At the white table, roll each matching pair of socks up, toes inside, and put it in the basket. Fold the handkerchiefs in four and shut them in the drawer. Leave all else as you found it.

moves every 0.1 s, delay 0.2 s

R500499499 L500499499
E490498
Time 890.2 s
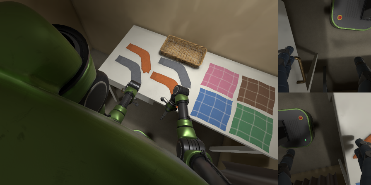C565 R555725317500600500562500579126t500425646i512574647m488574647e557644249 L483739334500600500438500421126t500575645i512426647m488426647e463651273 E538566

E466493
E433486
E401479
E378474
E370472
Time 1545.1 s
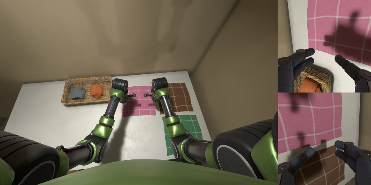C562 R529706356495588547497453588043t500469645i512530647m488530647e553652262 L476706354502588547503547412044t500531645i512470647m488470647e450651260 E497562

hold
hold
hold
hold
hold
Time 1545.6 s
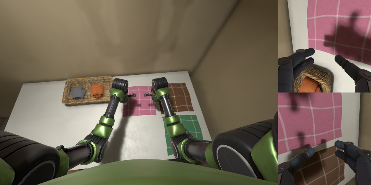C562 R529706357495588547497453588043t500469645i512530647m488530647e553652262 L477706355502588547503547412044t500531645i512470647m488470647e451651261 E497562

R499500499 L499500499
R500501500499500500500 L500501500499500500500
R500505501496500500500 L500505501496500500500
R500509503493500499500 L499509503493500500500
R499514505489500499500 L498515505489500501500
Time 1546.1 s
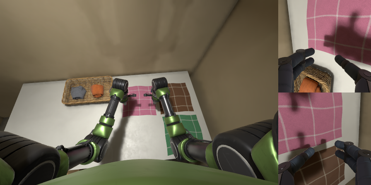C562 R529707357495589546497454589043t500469645i512530647m488530647e554652263 L477707355502589546503546411044t500531645i512470647m488470647e451651261 E497562

R499518506486500498500 L498519506486500501500
R499522507484501498500 L497522506484499501500
R498523507483501498500 L497523507484499501500
R498523506484500498500 L498523506484499501500
R499521505485500498500 L498522506485500500500
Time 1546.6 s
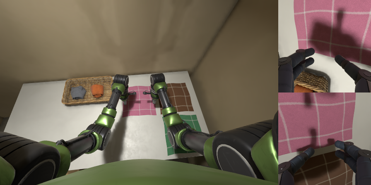C562 R529715359497596528497472596044t500469645i512530647m488530647e551649274 L476715357501596528503528404044t500531645i512470647m488470647e454648273 E497562

R499519504487500499500 L498520505487500500500
R499516503490500499500 L498517503490500500500
R500514501493500499500 L499514501493500500500
R500512500495500500500 L500511499495500500500
R500510499497500500500 L500510499497500500500
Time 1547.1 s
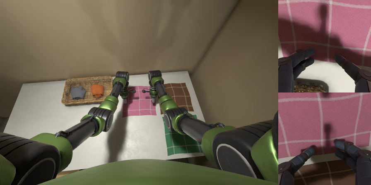C562 R529724361500600508496492600044t500469645i512530647m488530647e547642292 L475725359500600508503508400044t500531645i512470647m488470647e457639291 E497562

R500509498498500500500 L500509499498500500500
R500507499499500500500 L500507499498500500500
R500506499499500500500 L500506499
R500504500
L500505499
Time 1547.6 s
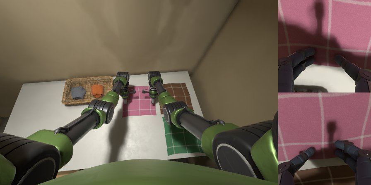C562 R529729361500600503496497600043t500469645i512530647m488530647e546638299 L475729359500600503503503400043t500531645i512470647m488470647e458634299 E497562

Rt500499501 Lt500501501
hold
Lt500501501
Rt500499501
hold
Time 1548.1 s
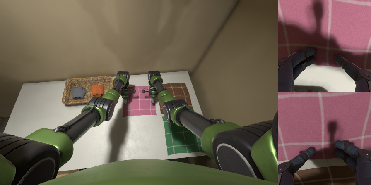C562 R529729362500600502496498600043t500469645i512530647m488530647e545637302 L475729360500600501503501400043t500531645i512470647m488470647e459632302 E497562

hold
Rt500505499i500495499m500495499 L499504498t500495499i500505499m500505499
R500503499t500512497i500491498m500491498 L499503498t500489498i500509498m500509498
Rt500517495i500487497m500487497 Lt500484496i500513497m500513497
Rt500515496i500489497m500489497 L500502499t500485496i500511497m500511497
R500500499t500511497i500490498m500490498 Lt500489497i500510498m500510498
Rt500507499i500493499m500493499 Lt500492498i500508499m500507499
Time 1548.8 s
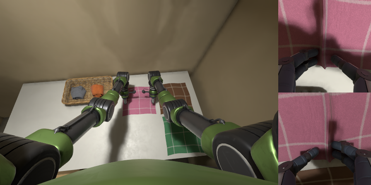C562 R529729361500600502496498600022t500482642i512521644m488521644e545637301 L475729359500600502503502400022t500519642i512480644m488479644e458633301 E497562

Rt500505500i500494500m500494500 L500499498501500500500t500495500i500506500m500506500
Rt500491506i500505504m500505504 Lt500495500i500505500m500505500
R500499499501500500500t500493504i500505503m500505503
Rt500492504m500505503 L500499499501500500500i500503500
Rt500499501i500499500m500500501 Lt500501502i500501501m500501501
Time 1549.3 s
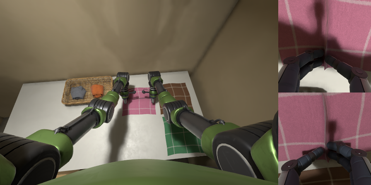C562 R529729361500600503496497600010t500487643i512514645m488514645e545638300 L475730359500600503503503400002t500508640i512490643m488489643e458634300 E497562

R500501498501500500500t500503499i500496499m500496499 Lt500500502i500501501m500501501
Rt500509497i500492498m500492498 L500499499501500500500t500498500i500502500m500503500
Rt500512495i500490496m500489496 Lt500495498i500504499m500504499
Rt500510496i500491497 Lt500494498i500506499m500505499
Rt500507498i500493498m500493498 Lt500496499i500505499
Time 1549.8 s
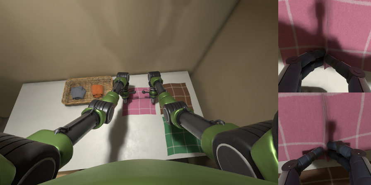C562 R529729361500600504496496600005t500490642i512512645m488512645e546638299 L475730359500600504503504400000t500507642i512492644m488492644e458634299 E497562

R500499499501500500500 Li500503499
Rt500505499i500495499m500495499 Lt500493497i500506498m500506498
Rt500506498i500494499
Ri500494498m500494498 Lm500506498
Rt500507497i500493498 Lt500493497i500507498m500506498
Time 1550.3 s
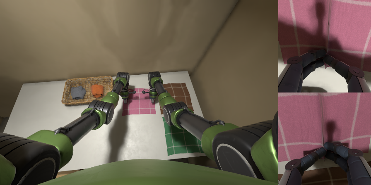C562 R529730361500600505496495600000t500495641i512507644m488507644e546639298 L475730359500600504503504400000t500506642i512494644m488493644e458635298 E497562

Rm500493498 Lt500492497
Lm500506498
Rt500508497 L499500498i500507497m500507497
Ri500493497 Lt500491496
Li500508497
Ri500492497m500493497
Rt500509496
hold
Rm500492497
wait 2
Ri500491497
R500499499 L500499499
R500497499 L500497498501500500500
R500494499501500500500 L500494498502500500500
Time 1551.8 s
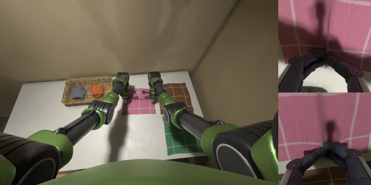C562 R529729361500600505496495600000t500495642i512507645m488506645e546639298 L475729359500600504503504400000t500506642i512494645m488494644e458635298 E497562

R500490499503500500500i500491496 L500490498503500500500
R500487498504500500500 L500488498504500501500m500508497
R499485498505500500500 L500486498505500501500
R499485498506500500500 L500485497506500500500
R499484498508500501500 L501483498508500500500
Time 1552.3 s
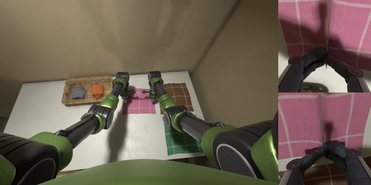C562 R529726361500600508496492600000t500495642i512506645m488506645e546641294 L475726359500600508503508400000t500506642i512494645m488494644e457638293 E497562

R500483498510500501500 L501483498510500500500t500491496
R500485498510500500500 L500485498509500501500
R500487498508500500500 L500487498508500501500
R500492498505500500500 L500491499505500500500
R500495499 L500495499503500500500
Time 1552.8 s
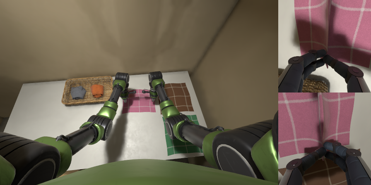C562 R528719361499598521496479598000t500495642i512506645m488506645e548646284 L475719359499598521503521402000t500506642i512494645m488494644e456644283 E497562

R500498499501500500500
R500499500
hold
hold
hold
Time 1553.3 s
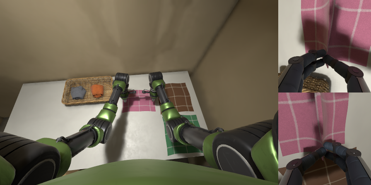C562 R528718361499597524496476597000t500495642i512506645m488506645e549647281 L475717359499597524503524403000t500506642i512494645m488494644e455645279 E497562

R500499499501500500500
R500497499 L500498499501500500500
R500494499503500500500 L500494499504500500500
R500489498506500500500 L500489498506500500500
R500484498509500500500 L500484497509500500500
R500480497512500501500 L500480497511500500500
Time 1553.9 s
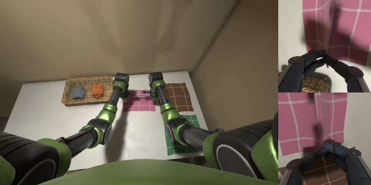C562 R528716361499596526496474596000t500495642i512506645m488506645e549647280 L475716359499596527503527404000t500506642i512494645m488494644e455646278 E497562

R500477497513500501500 L500478497513500500500
R500477497513500501500 L500477498514500500500
R500477497513501500500 L500476499514501500500
R500477497513501501500 L499476500513501500500
R500477497513501501500 L499477500512502500500
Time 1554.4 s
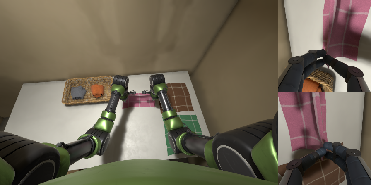C562 R528707361498590543497457590000t500495642i512506645m488506645e551650270 L476707359499590544503544410000t500506643i512494645m488494644e453649268 E497562

R500477497512502501500 L500478500512503500500
R500479495511503500500 L501480501511504500500
R500483493509505501500 L501482503509506499500
R501488491506507501500 L503487506506508499500
R501491490504510501500 L504491509504511499500
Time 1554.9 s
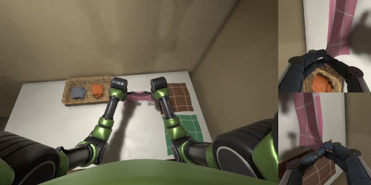C562 R528697360499580559500441580000t500495643i512506645m488506645e554652260 L476697360501581559500559419000t500506643i512495645m488494644e451651259 E497562

R502495488502512500500 L505495511502513499500
R502497487501513500500 L505497511501514499500
R501498486500513501500 L505497512500514500500
R501498486500514501500 L506498511500515500500
R501498486500514501500 L507498512499515500500
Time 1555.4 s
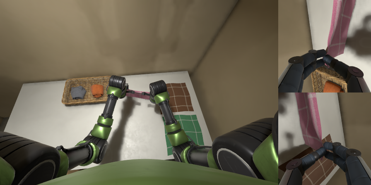C562 R529694355509578562514437576000t500495643i512506645m488506645e556652254 L478694364514578562486563424000t500506643i512495645m488494644e451651260 E497562

R500498487499514501500 L508499511499515500500
R499499487498514501500 L509499512498514501500
R499500487498514501500 L509500511498514501500
R498501487498514501500 L509499511498514501500
R498500488498514501500 L509500510498514501500
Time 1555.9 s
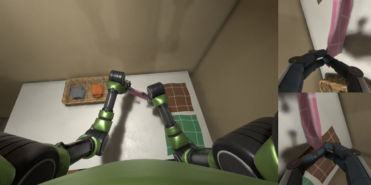C562 R530693349521579558531438572000t500495642i512506645m488506645e557652251 L482694370527579555469562428000t500506643i512495645m488494644e452649267 E497562

R499500490498512501500 L508499509498512501500
R499499492498510501500 L507499507499509501500
R499500494 L504499504499506500500
R499500496500503500500 L503499502
hold
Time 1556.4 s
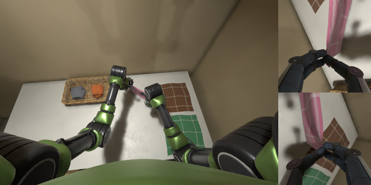C562 R529694345530581551545441567000t500495642i512506645m488506645e557652251 L485694374536581547455559433000t500506643i512495645m488494645e454647275 E497562

R500499499
hold
hold
hold
hold
hold
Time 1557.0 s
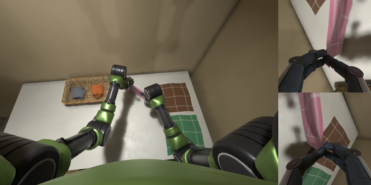C562 R529694344531581550546441566000t500495642i512506645m488506645e557652251 L486694375537581546454559434000t500506643i512495645m488494645e454646277 E497562

R500500499 L499500499
R500501498 L499501498500501501500
R499503496499500501500 L498503497
R497506495498500501500 L498506495499500501500
R495509493498501502500 L496509493498500501500
R494511491497500502500 L494511490497500502500
R492512488497500502500 L492512488497500502500
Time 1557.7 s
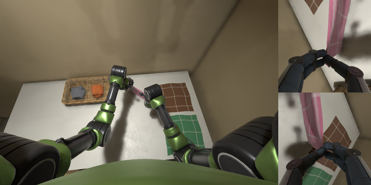C562 R529695343530582549547442567000t500495642i512506645m488506645e557652251 L485696374536581545453558433000t500506643i512495645m488494645e454647276 E497562

R490512486497500502500 L490512486497500502500
R489512483498500502500 L489512483497500502500
R488512481498500502500 L488512481498500502500
R487512480498500502500 L487511480498500502500
R487512480498500502500 L486511481498500502500
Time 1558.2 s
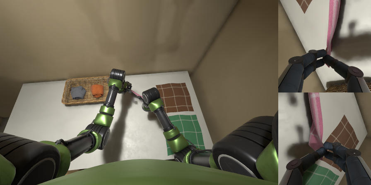C562 R525701338528584546549447569000t500495642i512506645m488506645e558652249 L481701368534585541451553431000t500506643i512495645m488494645e453648273 E497562

R486511480498500502500 L486511480498500502500
R487512480497500502500 L486512480498500502500
R487512480 L487512480498500501500
R487512481498500501500 L487512481498500501500
R487513481498500502500 L488513481498500501500
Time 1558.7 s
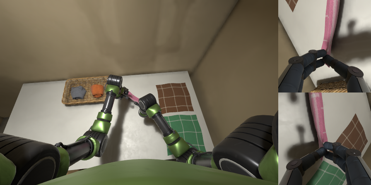C562 R518707329526587542550450571000t500495642i512506645m488506645e560652246 L475707359531587539450550429000t500506643i512495645m488494645e451650266 E497562

R487513481 L487513481
R487514481498500502500 L487513481498500501500
R487514481 L487513481498500502500
R488514481498500501500 L488514481
R488513481 L487514481499500502500
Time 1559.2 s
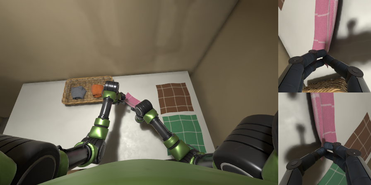C562 R512713321524588540551453572000t500495642i512506645m488506645e562652244 L469713351530588536449547428000t500506643i512495645m488494645e449651259 E497562

R488513482498499502500 L488514481499500501500
R488513482 L488513482499500501500
R489512484 L489512483
R490511485499500501500 L490510485499500501500
R491510486 L491510486
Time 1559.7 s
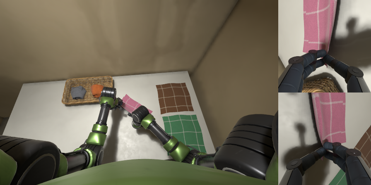C562 R507719313522590538551456573000t500495642i512506645m488506645e564652244 L464719343528590534448544427000t500506643i512495645m488494645e447652252 E497562

R491510486 L491509487
R491509486499500501500 L491510487499500501500
R492509487 L492509487
R493507489 L493507489
R494506491 L494506491
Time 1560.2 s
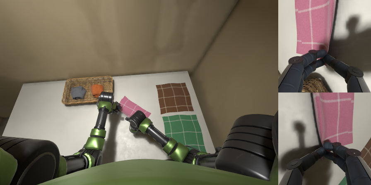C562 R503724307522590537552457574000t500495642i512506645m488506645e565652244 L459724337528590533448543426000t500506643i512495645m488494645e447652247 E497562

R496504494 L496504494
R498502496 L498502496
hold
hold
hold
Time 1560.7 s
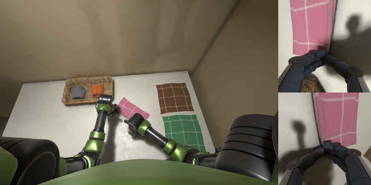C562 R501726304521590537552458574000t500495642i512506645m488506645e565652245 L457727334527590533448542426000t500506643i512495645m488494645e447652245 E497562

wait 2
L500499499
R499499498 L499499498499500500500
R499499497t500505498i500495498m500496498 L499499497t500495498i500504498m500505498
R498499496499500500500t500497501i500502500m500503500 L499499496t500503501i500497500m500497500
R498499496t500489503i500509501m500509502 L498499496t500510503i500490502m500491502
R498499496499500501500i500508501 L498498496499500501500t500510503
R498497496t500487502i500511501m500511501 L498496496t500512502i500489502m500489502
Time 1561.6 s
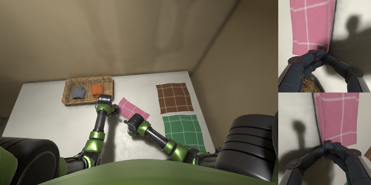C562 R500726303521591536552458574000t500494643i512507645m488507645e565652245 L457726334527591532448542426000t500507643i512493645m488493645e446652244 E497562

R498494495499501501500t500494501i500505501m500505501 L498494495499500501500t500506501i500495501m500495501
R498490495498501502500t500493500i500507500m500507500 L497490494498501502500t500507500i500493500m500493500
R498487496497503502500t500496500i500504500m500504500 L497487494498502502500t500503500i500496500m500497500
R501485501496506503500t500495500i500506500m500506500 L498485494498506503500t500505500i500494500m500494500
R504485506496511503500 L500486494498509503500i500496500m500496500
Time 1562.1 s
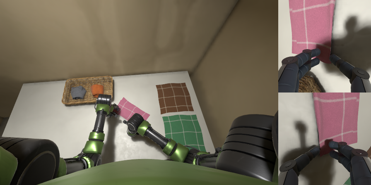C562 R499724302520592534554461575021t500480645i512519646m488519647e565652245 L455724332526592530446539425021t500520646i512481647m488481647e446652243 E497562

R507485510495515504500 L501487495498513504500
R510486514495518504500t500496500i500504500m500504500 L502488495498516504500t500503500i500497500m500497500
R511487516495520504500t500496500i500504500m500504500 L503488496498518504500t500504500i500496500m500496500
R511487517495521504500 L503488496498518504500
R511488517495520504500 L504489496498518504500
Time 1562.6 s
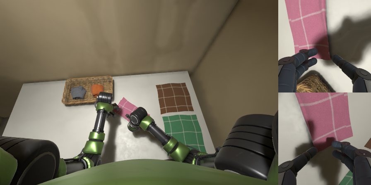C562 R501717305520595523570470565033t500475646i512524647m488524647e564652244 L456718330525594522432534435032t500525646i512476647m488476647e446652243 E497562

R511488517496520505500t500496500i500504500m500504500 L504489496499519504500t500503500i500497500m500497500
R509489518497520505500 L506490495499519505500t500504500i500497500m500496500
R507491519497521505500 L507491494499519505500m500497500
R504493521498521505500 L510492494498520506500
R503494522499521505500t500497500i500503500m500503500 L511493493498520506500t500503500i500496500m500497500
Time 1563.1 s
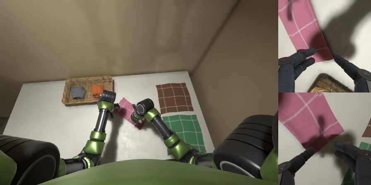C562 R506712313518598510589479541043t500469646i512529647m488529647e562652244 L457713328524596513414527457041t500530646i512471647m488471647e446652243 E497562

R501494523499521505500 L512494493499520506500m500497500
R501494523499521506500 L511494493499520506500
R501494523500521506500 L511494493499520506500
R500494523500520505500t500497500i500503500m500503500 L512494492499520506500t500503500i500497500m500497500
R498495521500520505500i500503500 L513494492500520506500t500503500m500497500
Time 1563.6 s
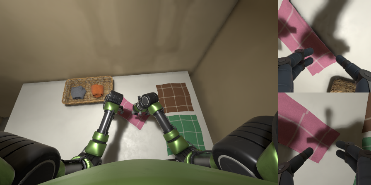C562 R507710324512599502599488510048t500467646i512532647m488532647e558652248 L462711325517598504403518486048t500533646i512468647m488468647e446652242 E497562

R495496519499520505500 L515495493501520505500
R491497517499520504500 L516496494502521504500
R487497515499520504500t500497500i500503500m500504500 L517497493503521504500t500503500i500496500m500496500
R484498513499519503500t500497500i500503500 L517498493504521503500t500503500i500497500
R483498512499519503500m500503500 L518498493505521503500
